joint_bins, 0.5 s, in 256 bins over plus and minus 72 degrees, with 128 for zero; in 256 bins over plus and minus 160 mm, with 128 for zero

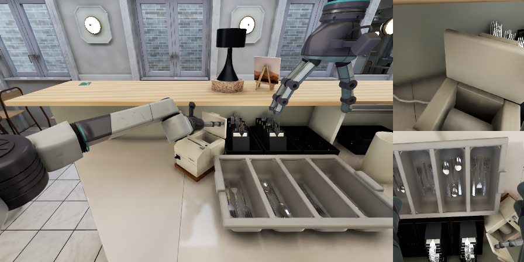R joints 159 38 -129 77 -48 106 118, 511 -244 399, 0 0 -100, 0 100 0, 126, tips 0 -75 146, 12 74 147, -12 74 147. L joints 107 17 -98 62 -133 26 -33, 861 -27 207, 88 -38 -27, -39 -92 2, 126, tips 0 89 136, 12 -88 138, -12 -88 138. Torso joints 231. Camera 172 -1 518, 88 0 -47, 0 -100 0

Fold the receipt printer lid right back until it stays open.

128 128 128 128 128 128 128 255 128 128 128 128 128 128 128 128 128 127 122 128 123 117 130 141 255 128 128 129 128 128 128 128 128 128 129
